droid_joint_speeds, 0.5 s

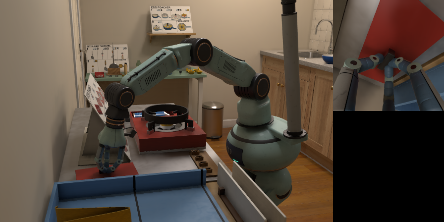R joints -20 47 58 -9 54 -66, 639 222 35, 20 0 -98, 0 100 0, 9, tips 0 -19 147, 3 6 146, -10 7 144. Torso joints 180. Base. Camera 763 1221 535, -30 -91 -29, -95 31 0

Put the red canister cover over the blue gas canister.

[-0.03, -0.27, 0.16, 0.00, 0.12, 0.03, 0.95, 0.000, 0.013, -0.008, -0.009, -0.008, -0.009, 0.010, -0.008, -0.009, 0.000, 0.000, 0.000, 0.000]
